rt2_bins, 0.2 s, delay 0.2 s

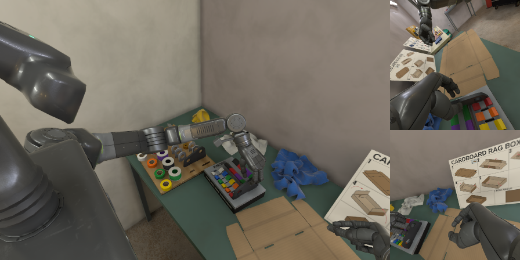R 519 -237 210, -5 78 -62, 95 -14 -26, 3, tips 15 33 124, 16 60 125, 6 44 74, -10 40 66, -21 39 60. L 528 49 131, 1 -2 -100, 1 100 -2, 19, tips 15 -29 124, 24 -64 125, 6 -64 125, -10 -41 60, -22 -40 55. Base. Camera 71 -235 741, 48 64 -60, 79 -61 -3

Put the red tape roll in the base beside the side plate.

0 128 128 128 128 128 128 246 128 128 128 128 128 128 128 128 128 128 128 128 128 128 128 117 158 138 128 128 128 202 128 128 128 128 128 128 128 128 128 128 129 130 128 128 129 128 128 128
